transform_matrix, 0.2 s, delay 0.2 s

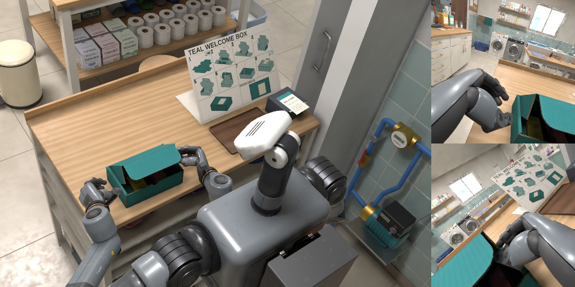R 539 -91 114, 77 55 -31, 58 -81 1, 7, tips 18 34 125, 25 59 125, 6 57 126, -13 51 121. L 503 180 151, 35 -70 -62, -90 -43 -3, 25, tips 17 -26 124, 25 -67 125, 6 -67 125, -14 -67 121. Base. Camera -357 536 1357, 51 -45 -73, -57 -81 10
right matrix: 0.245 0.585 0.774 0.539 0.187 -0.811 0.554 -0.091 0.951 0.010 -0.308 0.114; gripper: 0.007; thumb: 0.018 0.034 0.125; index: 0.025 0.059 0.125; middle: 0.006 0.057 0.126; ring: -0.013 0.051 0.121
left matrix: 0.239 -0.904 0.353 0.503 -0.572 -0.425 -0.702 0.180 0.785 -0.034 -0.619 0.151; gripper: 0.025; thumb: 0.017 -0.026 0.124; index: 0.025 -0.067 0.125; middle: 0.006 -0.067 0.125; ring: -0.014 -0.067 0.121
base: 0.000 0.000 0.000

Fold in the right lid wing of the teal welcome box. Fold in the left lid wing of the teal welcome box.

right matrix: 0.246 0.595 0.765 0.540 0.189 -0.804 0.564 -0.089 0.951 0.006 -0.311 0.112; gripper: 0.000; thumb: 0.017 0.041 0.123; index: 0.025 0.057 0.124; middle: 0.006 0.052 0.124; ring: -0.012 0.051 0.121
left matrix: 0.165 -0.964 0.208 0.526 -0.766 -0.258 -0.589 0.169 0.621 -0.062 -0.781 0.184; gripper: 0.036; thumb: 0.017 -0.021 0.123; index: 0.026 -0.073 0.125; middle: 0.006 -0.072 0.125; ring: -0.014 -0.072 0.121
